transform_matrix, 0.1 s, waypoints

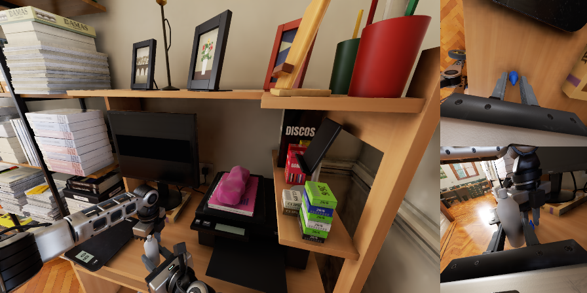R 420 309 845, 41 90 -14, 91 -41 1, 34. L 502 370 774, 0 0 -100, 100 -2 0, 27. Camera 130 24 1315, 91 24 -34, 25 -97 0
right matrix: 0.052 0.911 0.409 0.420 0.130 -0.412 0.902 0.309 0.990 0.006 -0.140 0.845; gripper: 0.034
left matrix: 0.022 1.000 0.002 0.502 1.000 -0.022 0.003 0.370 0.003 0.002 -1.000 0.774; gripper: 0.027

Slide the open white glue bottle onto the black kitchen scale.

right matrix: 0.058 0.915 0.400 0.420 0.124 -0.404 0.906 0.308 0.991 -0.003 -0.137 0.846; gripper: 0.027
left matrix: 0.021 1.000 0.001 0.501 1.000 -0.021 0.002 0.369 0.002 0.001 -1.000 0.790
